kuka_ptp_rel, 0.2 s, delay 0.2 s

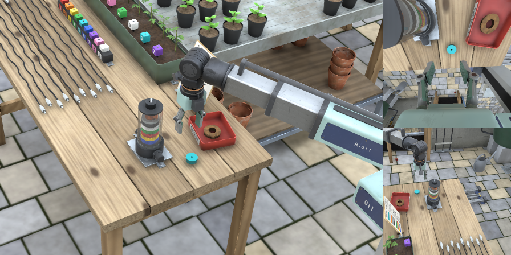R joints 55 97 111 111 0 -96 -144, 441 -553 154, 0 0 -100, -100 2 0, 57. Torso joints 615. Base. Camera 1253 625 1421, -43 -61 -67, -85 52 7

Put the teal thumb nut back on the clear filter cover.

PTP_REL {A1 0.11, A2 -2.02, A3 -0.9, A4 -0.8, A5 0.03, A6 2.15, A7 -1.34}
